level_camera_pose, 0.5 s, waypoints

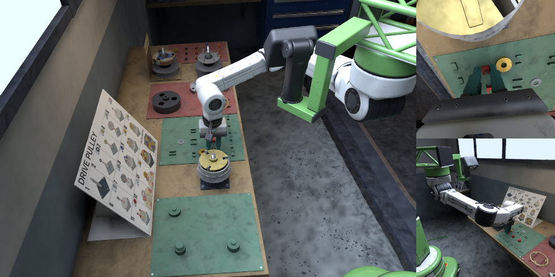R -16 887 903, 0 100 0, -100 0 -5, 24. Base. Camera 914, -3 68 73, 100 4 0
R496722476500600500400500495024 B500500500

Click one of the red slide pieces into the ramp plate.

R496721476500600500400500495009
